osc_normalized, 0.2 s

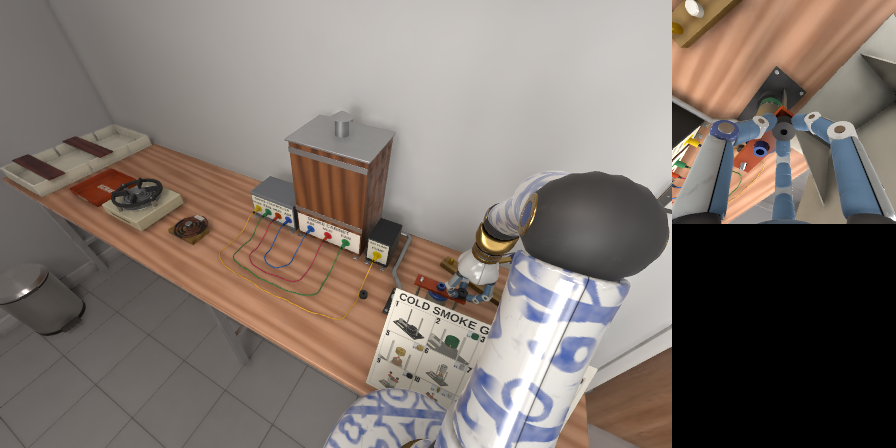R 453 -146 982, 1 1 -100, -96 27 -1, 22, tips 0 -18 146, 15 10 146, -19 10 146. Base. Camera 22 156 1609, 73 4 -69, 6 -100 0

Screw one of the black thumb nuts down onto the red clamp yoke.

[0.002, 0.000, 0.002, -0.007, -0.007, -0.090, 0.88, 0.000, -0.039, 0.016, 0.036, 0.034, 0.019, -0.066, 0.029, 0.023, 0.000, 0.000, 0.000]
